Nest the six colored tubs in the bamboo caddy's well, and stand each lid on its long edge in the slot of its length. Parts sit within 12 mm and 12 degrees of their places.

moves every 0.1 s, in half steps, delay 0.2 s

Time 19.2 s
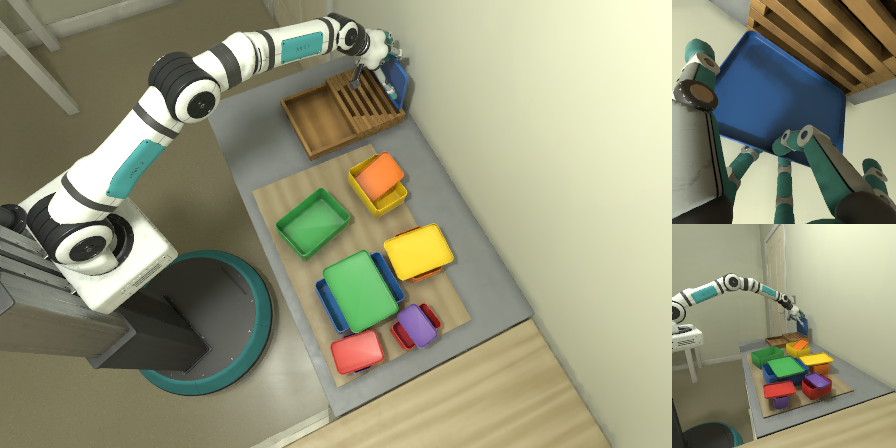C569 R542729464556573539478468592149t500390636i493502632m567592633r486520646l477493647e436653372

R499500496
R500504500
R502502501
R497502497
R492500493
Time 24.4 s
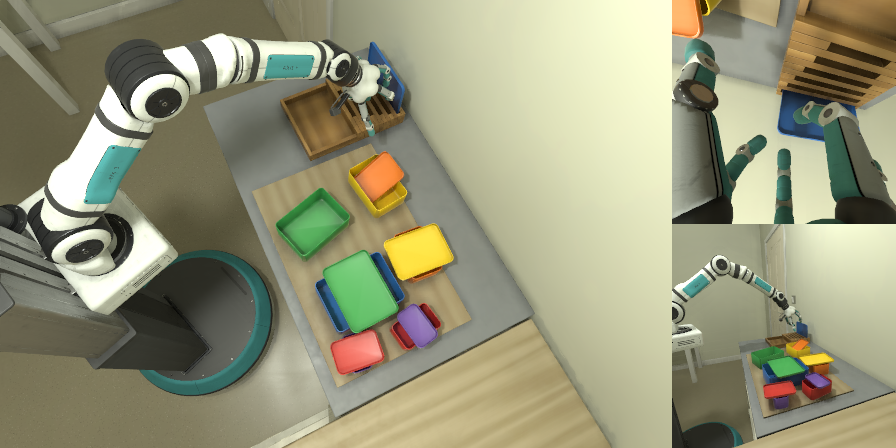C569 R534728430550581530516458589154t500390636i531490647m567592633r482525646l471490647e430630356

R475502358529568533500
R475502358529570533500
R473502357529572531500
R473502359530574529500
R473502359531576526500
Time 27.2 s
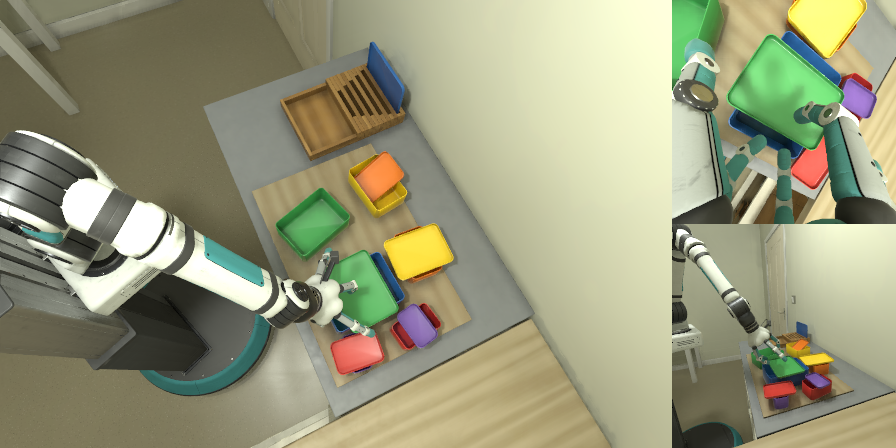C569 R509739294540589521520514403154t500390635i531490647m567592633r482525646l471490647e416610303

R499500502
hold
hold
R501508498
R501520498500498500500
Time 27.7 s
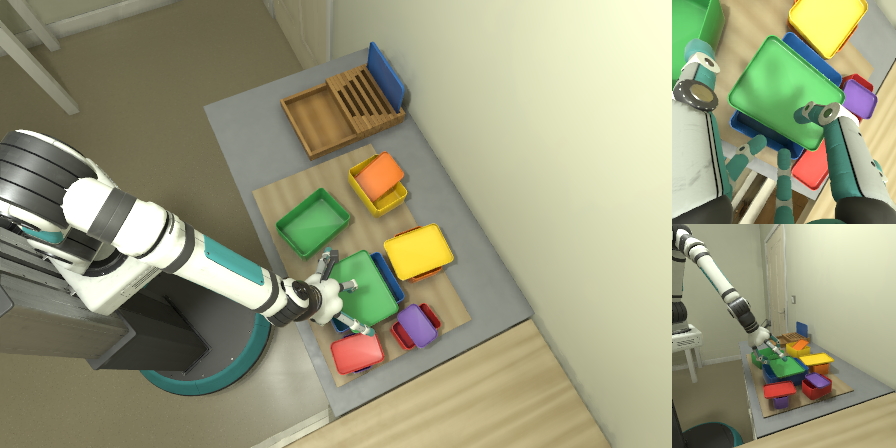C569 R509739295540589521520514403154t500390635i531490647m567592633r482525646l471490647e416610304

R501530498
R498534499
R500528500
R501520503
R508508507
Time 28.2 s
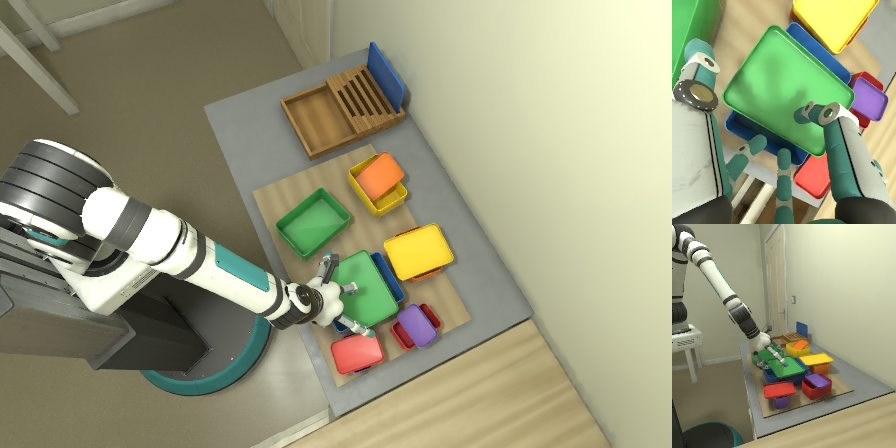C569 R510746294540589521521514403154t500390635i531490647m567592633r482525646l471490647e420613302

R516504510
R518502510
R518502510
R516506510
R514510509
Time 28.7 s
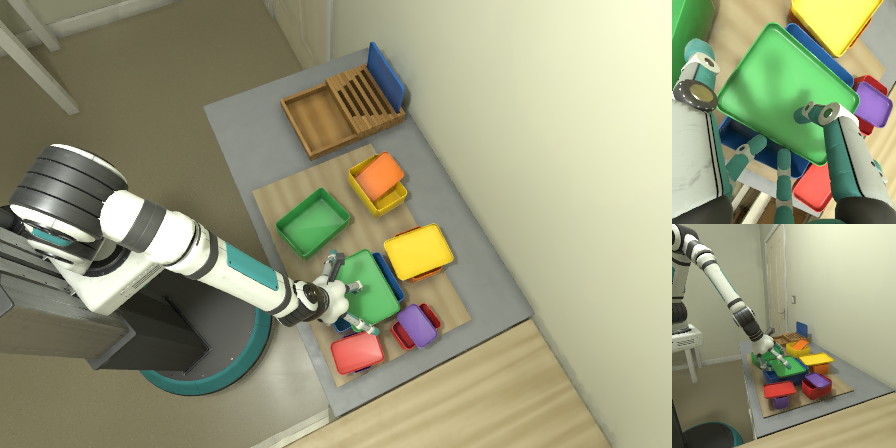C569 R513748296540589521521514403154t500390635i531490647m567592633r482525646l471490647e424615302

R509514505
R501516503
R499516502
R505514504
R511506506501500496500
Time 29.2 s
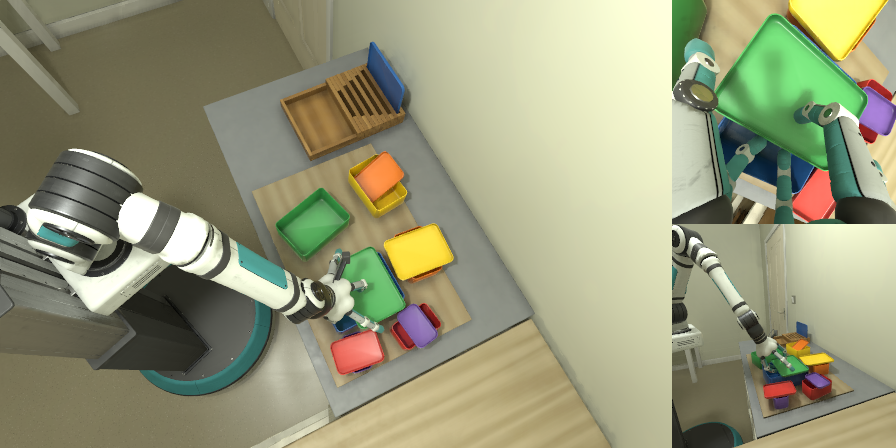C569 R516752298540589521520514403154t500390635i531490647m567592633r482525646l471490647e428617302

R512500508505500493500
R506494506506500489500
R499492502507500486500
R496490499508500484500
R496492499508500484500
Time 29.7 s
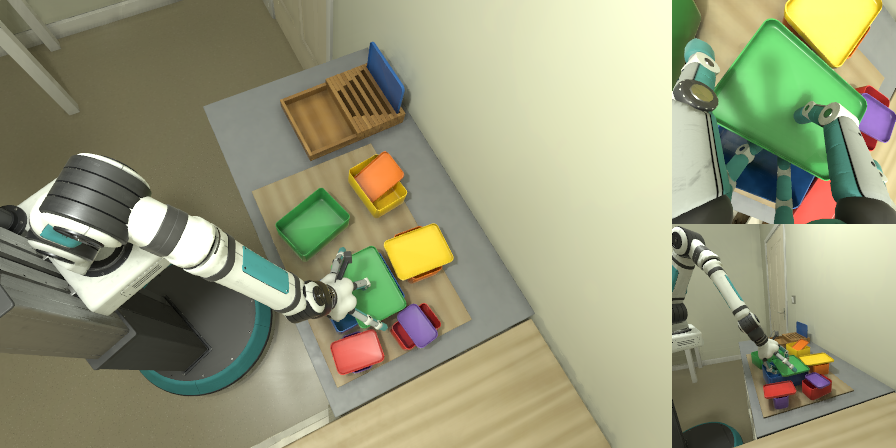C569 R519753299545586524521516404154t500390635i531490647m567592633r482525646l471490647e430619302

R494490498512500479500
R494488498513500475500
R495490496508500482500
hold
hold
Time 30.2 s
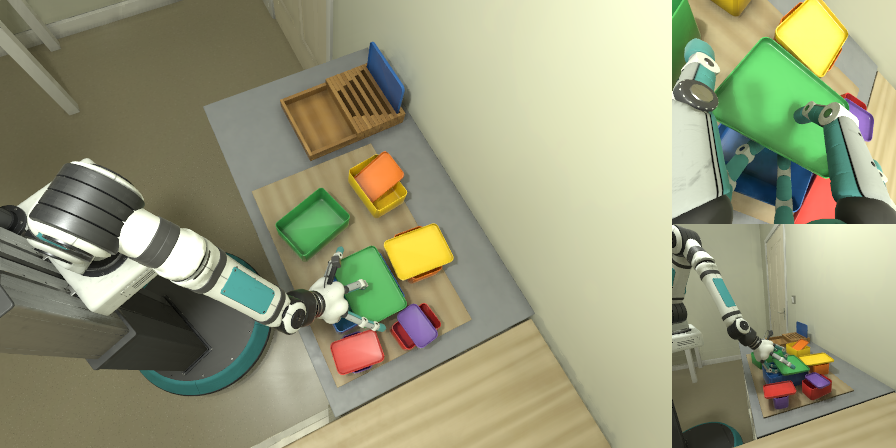C569 R518750299559574532525521405154t500390635i531490647m567592633r482525646l470490647e428619298

hold
Ri493502501r504494500l506502500
Ri488504496
Ri487504496
Ri486504494r502498500
Ri488504495
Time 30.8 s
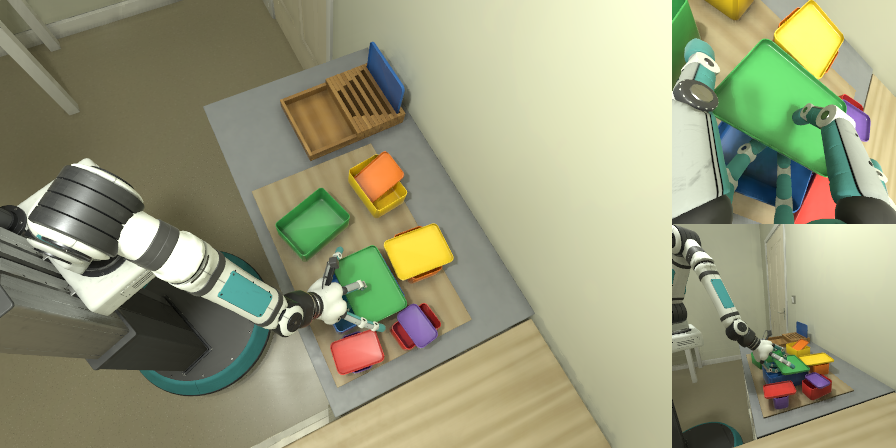C569 R518750299560573532525521406151t500390635i526492647m567592633r484522647l474491647e428619298

Ri489504495
Ri490504495
Ri490503495
Ri490503495
Ri490503495
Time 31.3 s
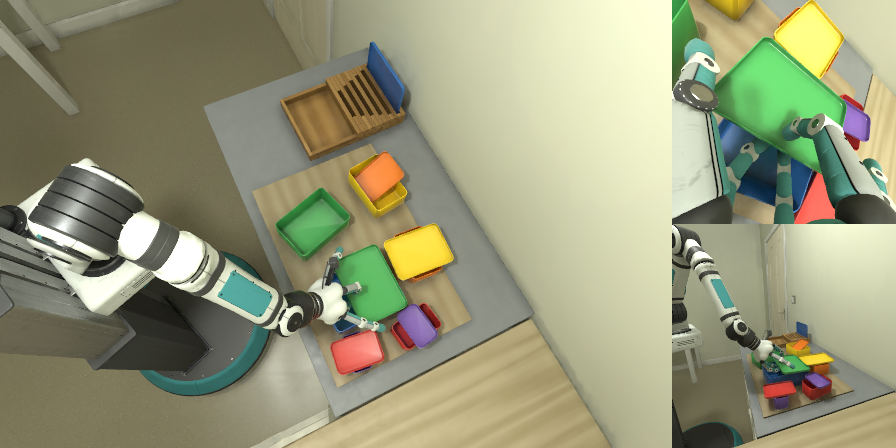C569 R518750299560573532525521406150t500390635i508498639m567592633r485520647l476492647e428619298

Ri491503494
Ri491503494
Ri490503493l501500500
Ri491503493r501498499l502500500
Ri491503492r502498499l503500499
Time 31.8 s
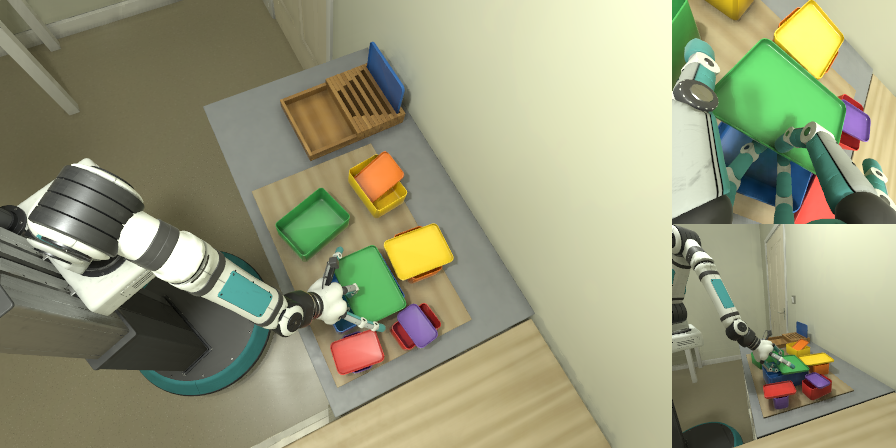C569 R518750299560573532525521406150t500390635i496502632m567592633r485520647l476492647e428619298

Ri491503490r503497498l504500498
Ri491503491r504497498l505500498
R500496500r506497498l506500498
R500488500
R497478501
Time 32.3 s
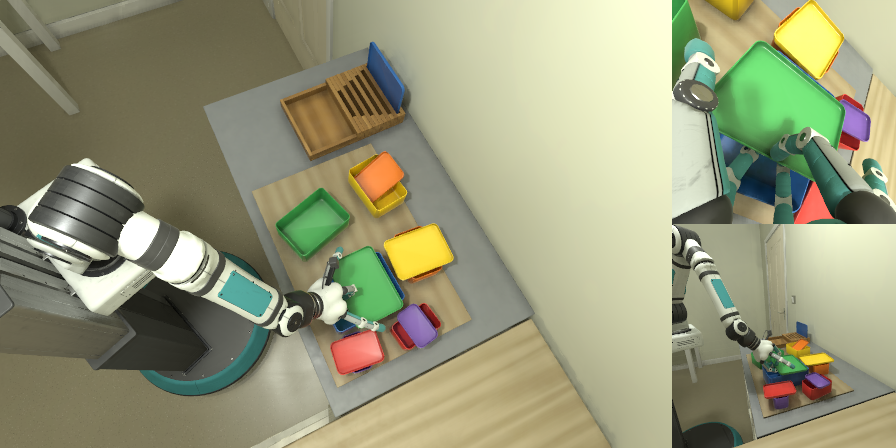C569 R518750299560573532525521405150t500390635i488504627m567592633r484520647l476493647e428619298

R498456506499498497500i503499502r503500500l503499500
R499438516498496495500i504498502r504500499l504499499
R504436554494484494500i505498502r505499499l505498498
R508446598488468492500r505499498l506498498
R514458625480452491500i500500498r505498498l505499497
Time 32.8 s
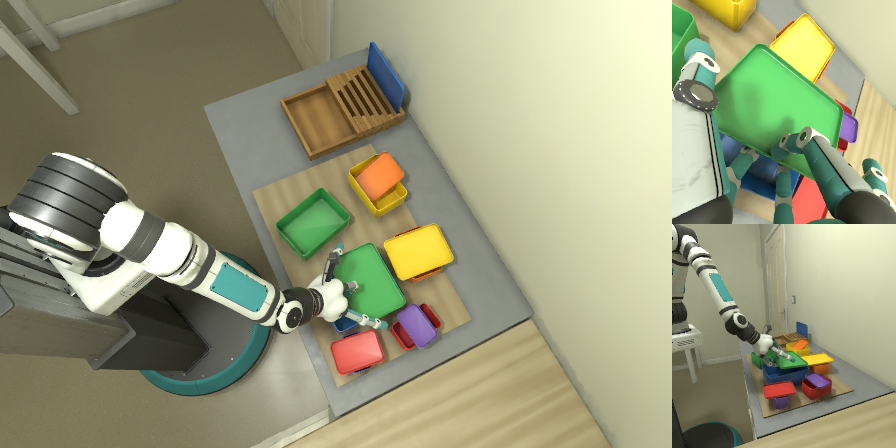C569 R518742300561573532527520406150t500390635i491503629m567592633r485520647l476493647e423614300

R515468634474440491500i495502496r503498498
R515476634466430488500
R515480634461424484500
R515480634458422481500i496502498r498500501l499501501
R513480634457424479500i493502497r498500501l498501502
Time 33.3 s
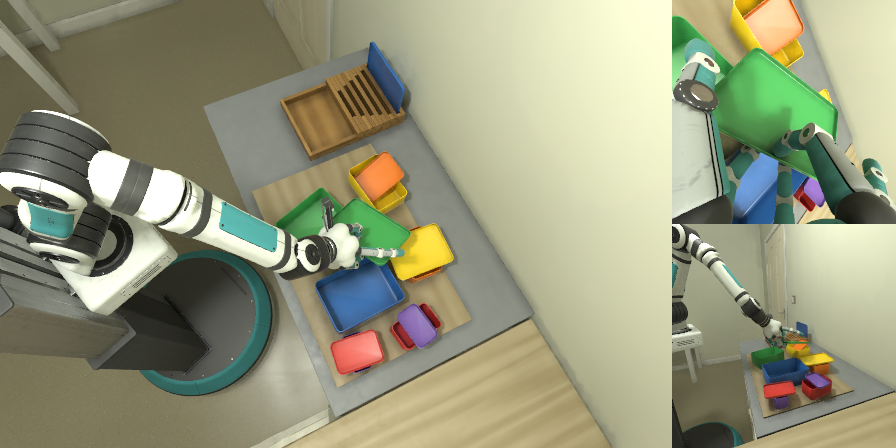C569 R521732332550576542567498426149t500390635i493502629m567592633r487520646l478492646e420611312

R513478634458424475500r498500501l498501502
R513478634459426473500i493502496r500499500
R512480635459426471500i494502495r502499499l503500500
R512480637459428467500i496502494r505498498l507499498
R512480637459430465500
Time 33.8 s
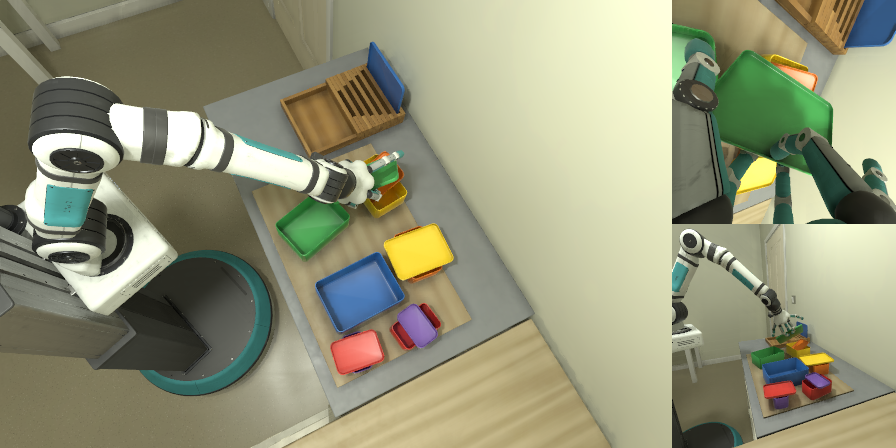C569 R525727368537584540593463494151t500390635i489504629m567592633r483520648l473493648e422613326

R512478637462432464500
R512480637462434462500i501499500r503499499l502499498
R512480637463436460500i502499499r505499498l503499497
R512480637464438458500r506498498l503498497
R512482637466440457500i502499499r507498498l504499497
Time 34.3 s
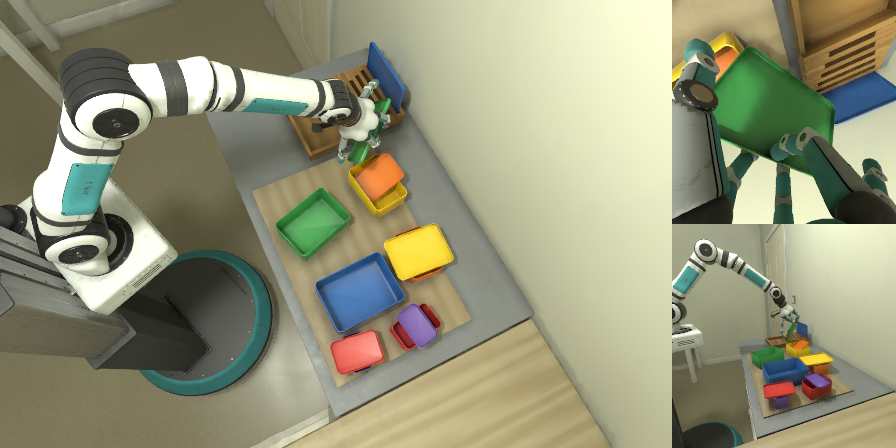C569 R528723405541585532558448563150t500390635i489504628m567592633r484520647l476493648e425619342

R512488635470444458500i500499500l504499498
R513498634474450459500i498500501
R516516626480460466500
R518534614488470475500
R517550580493482485500i497501500r498501500l500501502
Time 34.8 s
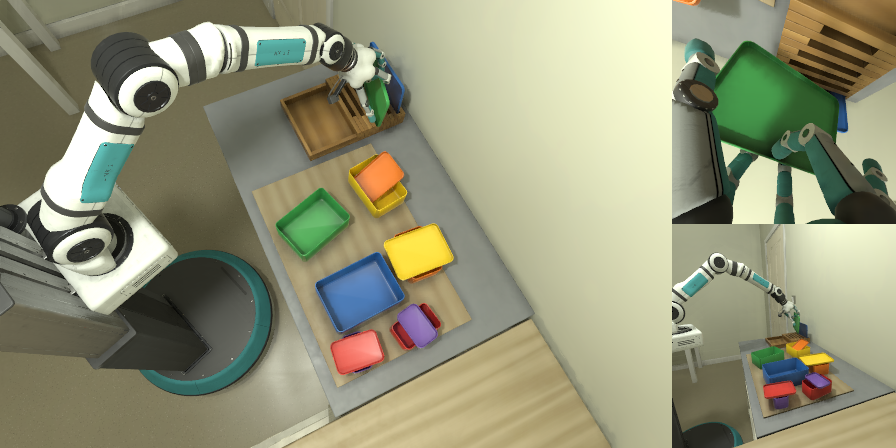C569 R532719442555577533496463593148t500390635i492502628m567592633r487519646l477492645e427630360

R513554543496492492500i496502500r497501500l501502502
R508542513r497501500l503502502
R504526501i496502498r499500499l505502500
R501512496502500501500i497501497r503498498l507500498
R501506496i498500495r507496497l507499496
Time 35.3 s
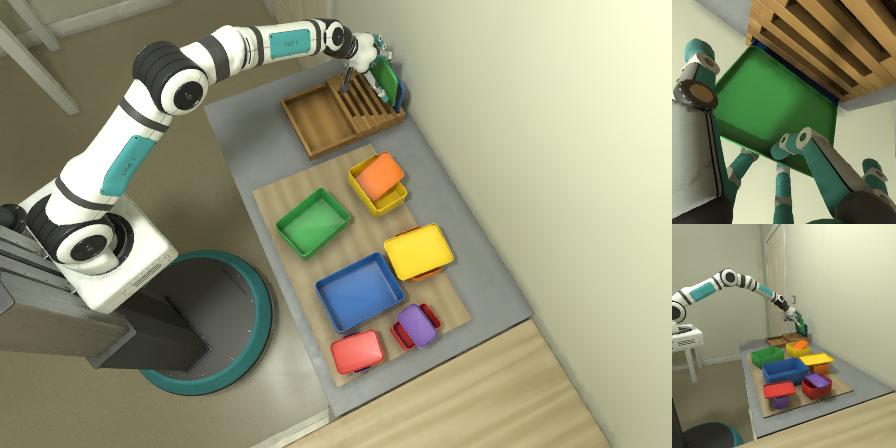C569 R536731462559572536477472593151t500390635i489504629m567592633r483521647l475493648e432646372

R501502496500500500500
hold
hold
hold
Ri499500501r501499501l499499500
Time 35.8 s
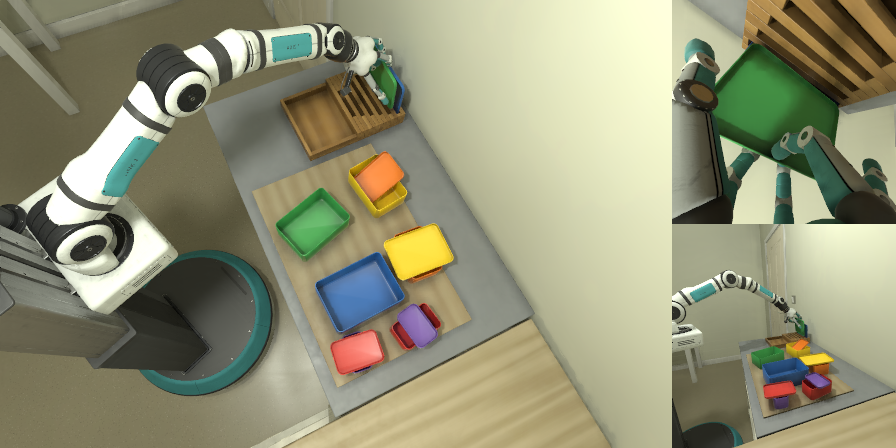C569 R536733462559572536477472593150t500390635i491504628m567592633r485520646l477493647e433648372

R499496496r502499501
R500496494i498500501l499499499
Rr504498500
R499498496i497500498r505498498l502499498
Ri497501497r506498497l504500498
